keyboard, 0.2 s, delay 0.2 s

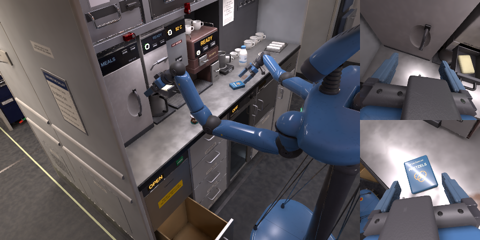R 377 1002 1789, -72 69 -11, -15 0 99, 94. L -212 684 1194, -65 64 40, 53 0 85, 94. Camera 2016, -6 60 80, 99 10 0

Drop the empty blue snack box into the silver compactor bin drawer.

R> a6 f13 s1
